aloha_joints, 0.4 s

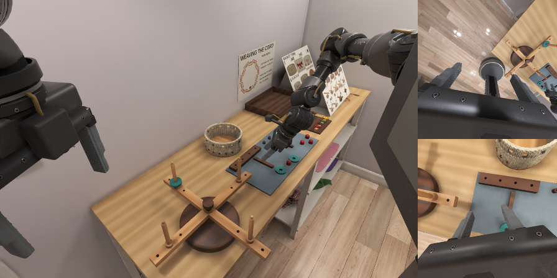R joints 63 78 -116 128 -14 -49 -72, 373 -425 937, 49 -3 -87, -6 -100 0, 61. L joints 134 14 -131 74 -78 48 139, 587 236 1352, 0 0 -100, 0 -100 0, 110. Torso joints 893. Camera 367 357 1552, 25 -78 -58, -96 -28 -5
[2.338, 0.252, -2.286, 1.292, -1.357, 0.835, 2.426, 1.00, 1.107, 1.362, -2.017, 2.227, -0.236, -0.851, -1.257, 0.56, 0.893]

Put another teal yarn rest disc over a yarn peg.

[2.336, 0.249, -2.289, 1.286, -1.356, 0.836, 2.423, 1.00, 0.840, 1.439, -2.115, 2.149, 0.289, -0.699, -1.668, 0.56, 0.893]
